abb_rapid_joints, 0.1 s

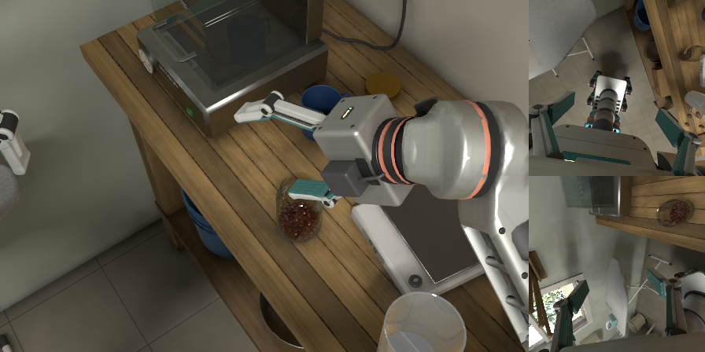R joints 3 74 34 128 -94 93 48, 427 -343 357, 46 64 -61, -35 -50 -79, 110. L joints 136 9 -87 91 -86 120 -134, 343 -16 454, 0 0 -100, 0 -100 0, 144. Torso joints 374. Camera 4 -347 926, 56 2 -83, 0 -100 -3
T_ROB_R: MoveAbsJ [2.6,73.8,34.0,128.2,-93.8,93.0,47.8], vmax, fine, tool0;
T_ROB_R: g_MoveTo 109.8;
T_ROB_L: MoveAbsJ [135.6,8.7,-86.6,91.4,-85.7,120.4,-133.8], vmax, fine, tool0;
T_ROB_L: g_MoveTo 144.0;
Set_torso [373.5];

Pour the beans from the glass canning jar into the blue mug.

T_ROB_R: MoveAbsJ [-7.9,58.2,40.4,134.9,-106.4,89.8,30.2], vmax, fine, tool0;
